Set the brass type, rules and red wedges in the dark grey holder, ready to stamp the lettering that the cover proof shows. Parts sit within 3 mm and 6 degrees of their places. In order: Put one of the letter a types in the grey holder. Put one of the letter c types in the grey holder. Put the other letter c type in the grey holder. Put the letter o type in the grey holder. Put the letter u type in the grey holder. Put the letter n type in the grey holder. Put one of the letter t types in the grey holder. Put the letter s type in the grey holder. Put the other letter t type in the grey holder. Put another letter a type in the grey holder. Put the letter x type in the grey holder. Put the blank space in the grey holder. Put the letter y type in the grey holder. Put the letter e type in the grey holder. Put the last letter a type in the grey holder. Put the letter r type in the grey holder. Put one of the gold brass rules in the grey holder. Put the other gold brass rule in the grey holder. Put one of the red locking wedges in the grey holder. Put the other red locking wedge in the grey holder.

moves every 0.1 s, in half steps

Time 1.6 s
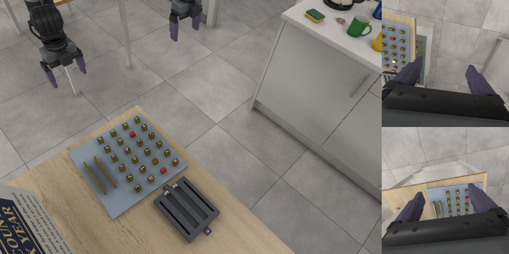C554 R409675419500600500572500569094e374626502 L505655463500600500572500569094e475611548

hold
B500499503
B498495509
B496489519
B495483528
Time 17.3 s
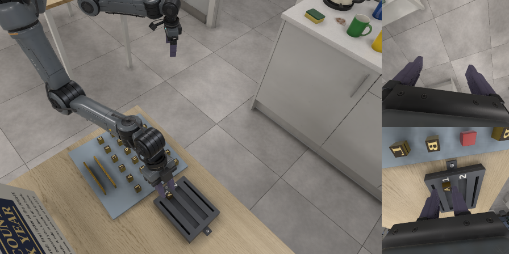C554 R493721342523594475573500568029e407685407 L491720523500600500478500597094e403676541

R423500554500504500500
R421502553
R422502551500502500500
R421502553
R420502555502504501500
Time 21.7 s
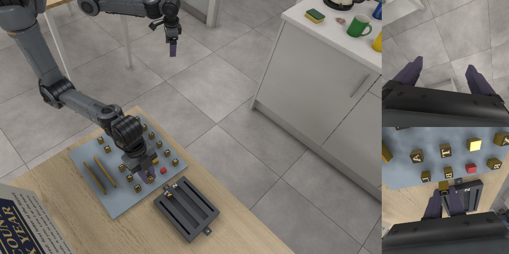C554 R482718348526594478574495567019e397689416 L491720523500600500478500597094e402677541

R576498444501498496500
R575498446501498496500
R575498447501498498500
R567502451501498498500
R543516469501496496500
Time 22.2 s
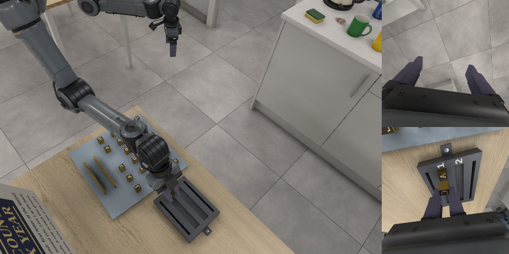C554 R502718334528594480573492568019e417680405 L491720523500600500478500597094e402677541

R517532491
R502532501
R499520502
R501506498
hold
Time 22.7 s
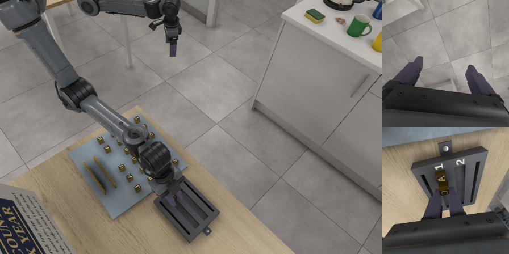C554 R503724334529593480572492569019e419679405 L491720523500600500478500597094e403676541

hold
hold
R500504500
R499508502
R498510501
R496508499
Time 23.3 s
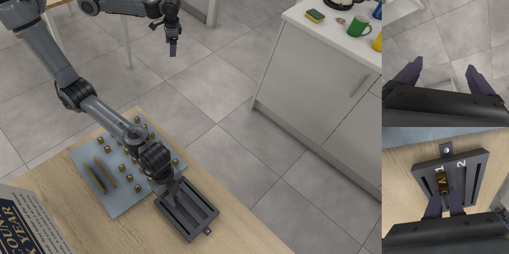C554 R503725334529594480572492569019e419679405 L491720523500600500478500597094e403676541

R497506497498500501500
R498506499494500505500
R498508501493500508500
R497508503494500506500
R497508503494500506500
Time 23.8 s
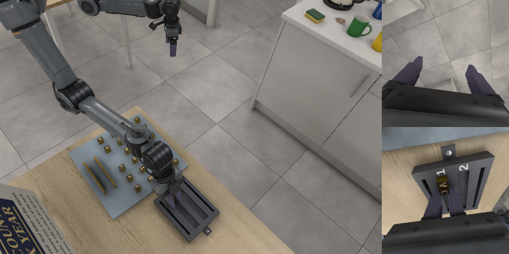C554 R502727334526594476572498569019e417680403 L491720523500600500478500597094e403676541

R497508503
hold
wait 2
R499504502500500500510
hold
hold
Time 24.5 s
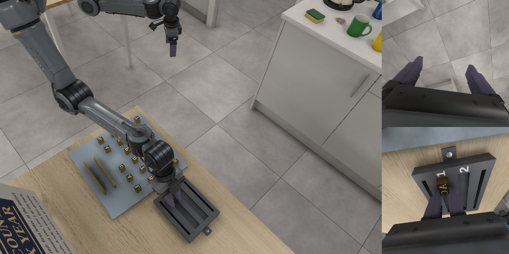C554 R502728335524594475573500569019e417680403 L491720523500600500478500597094e403676541

hold
R500492500
R500478500
R495468509
R485464529
